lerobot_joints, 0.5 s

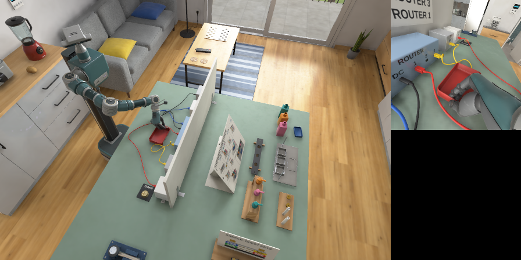R joints 81 5 -107 71 -133 91 -23, 646 24 878, 40 11 -91, 28 -96 0, 0, tips 18 39 124, 26 52 126, 8 50 124, -10 43 55, -22 42 51. Torso joints 720. Base. Camera 1424 -774 2289, -32 51 -80, 86 52 -1
{"j1.pos": 80.5, "j2.pos": 4.6, "j3.pos": -106.8, "j4.pos": 70.8, "j5.pos": -132.7, "j6.pos": 90.7, "j7.pos": -23.2, "grip.pos": 0, "thumb_x.pos": 17.7, "thumb_y.pos": 38.8, "thumb_z.pos": 124.1, "index_x.pos": 26.0, "index_y.pos": 52.2, "index_z.pos": 126.1, "middle_x.pos": 8.0, "middle_y.pos": 50.3, "middle_z.pos": 124.3, "ring_x.pos": -10.4, "ring_y.pos": 43.3, "ring_z.pos": 55.4, "little_x.pos": -22.1, "little_y.pos": 41.7, "little_z.pos": 50.7, "t1.pos": 719.7, "forward.pos": 0.0, "left.pos": 0.0, "turn_left.pos": 0.0}

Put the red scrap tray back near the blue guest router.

{"j1.pos": 80.2, "j2.pos": 4.5, "j3.pos": -107.1, "j4.pos": 70.6, "j5.pos": -132.8, "j6.pos": 90.3, "j7.pos": -23.2, "grip.pos": 5, "thumb_x.pos": 17.9, "thumb_y.pos": 34.7, "thumb_z.pos": 124.4, "index_x.pos": 26.1, "index_y.pos": 55.3, "index_z.pos": 126.2, "middle_x.pos": 8.8, "middle_y.pos": 54.4, "middle_z.pos": 124.7, "ring_x.pos": -10.6, "ring_y.pos": 43.6, "ring_z.pos": 55.2, "little_x.pos": -21.6, "little_y.pos": 41.7, "little_z.pos": 50.7, "t1.pos": 719.5, "forward.pos": 0.1, "left.pos": 0.0, "turn_left.pos": 0.0}
